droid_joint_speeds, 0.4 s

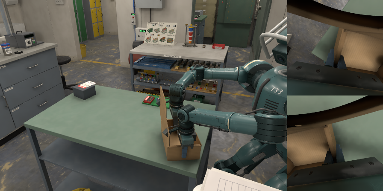R joints 87 24 -85 83 -93 93 -121, 511 -93 41, 0 0 -100, -1 -100 0, 9. L joints 106 24 -115 84 -73 75 -127, 515 117 37, 1 0 -100, -2 -100 0, 9. Torso joints 252. Base. Camera 729 842 706, -5 -89 -45, -100 7 -3

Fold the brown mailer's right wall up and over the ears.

[0.03, 0.01, 0.02, 0.03, 0.02, 0.03, 0.02, 1.00, 0.01, 0.01, 0.00, 0.01, 0.00, 0.00, 0.01, 1.00, -0.001, 0.000, 0.000, 0.000]
